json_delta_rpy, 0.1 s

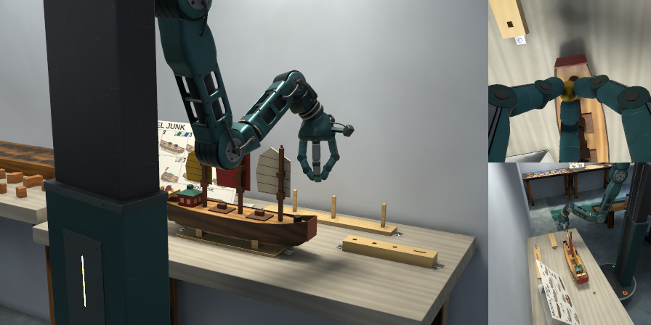R 491 -63 966, 0 -6 -100, -88 48 -3, 12, tips 0 -15 152, 12 7 152, -12 7 152. Base. Camera -812 -935 1377, 74 63 -24, 65 -76 0

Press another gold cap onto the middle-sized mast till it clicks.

{"arm": {"position": {"x": -10.0, "y": 11.7, "z": 17.3}, "rotation": {"roll": 0.6, "pitch": 0.0, "yaw": 1.5}, "grip": 0.00}}
